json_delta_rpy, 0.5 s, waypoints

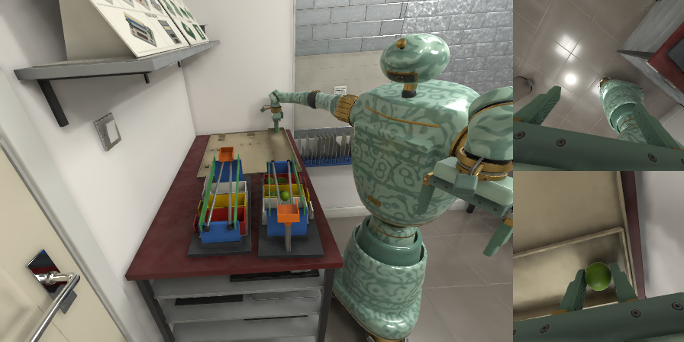R 116 -822 28, 0 0 -100, -41 -91 0, 37. L 384 331 250, 1 0 -100, 0 -100 0, 110. Base. Camera 848 488 592, -35 -79 -50, -90 43 -6

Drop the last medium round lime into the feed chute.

{"right": {"position": {"x": 34.6, "y": 66.1, "z": 64.3}, "rotation": {"roll": 0.8, "pitch": -0.3, "yaw": -0.5}, "grip": 0.30}, "left": {"position": {"x": -0.1, "y": 0.2, "z": 0.1}}, "base": {"forward": 0.1, "left": 0.0, "turn_left": 0.0}}
